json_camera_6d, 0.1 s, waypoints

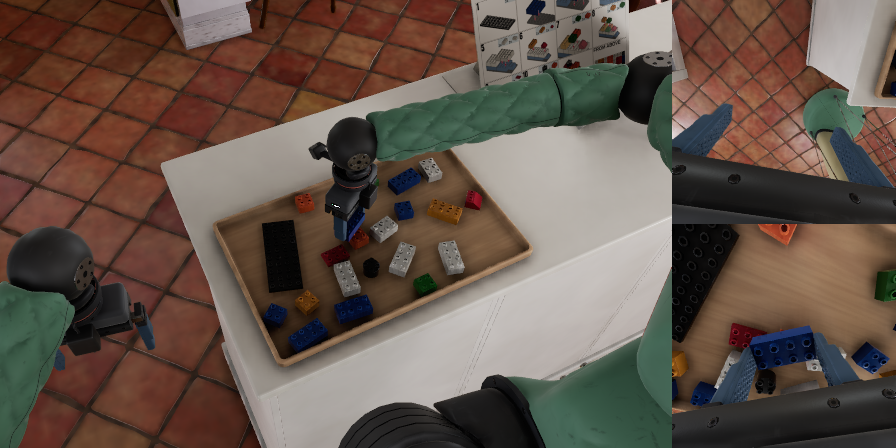R 27 -6 1218, -1 60 80, 50 -69 52, 62. L -317 172 872, -1 60 80, 97 -20 16, 110. Base. Camera 1033, 1 -60 -80
{"right": {"position": [0.027, -0.006, 1.218], "rotation": [-0.864, -0.405, 0.299, 0.503, -0.687, 0.524], "gripper": 0.062}, "left": {"position": [-0.317, 0.172, 0.872], "rotation": [-0.256, -0.772, 0.581, 0.967, -0.200, 0.161], "gripper": 0.110}, "base": [0.000, 0.000, 0.000]}

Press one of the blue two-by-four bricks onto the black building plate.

{"right": {"position": [-0.022, -0.007, 1.218], "rotation": [-0.932, -0.296, 0.210, 0.362, -0.743, 0.563], "gripper": 0.052}, "left": {"position": [-0.316, 0.171, 0.872], "rotation": [-0.256, -0.773, 0.580, 0.967, -0.199, 0.161], "gripper": 0.110}, "base": [0.000, 0.000, 0.000]}
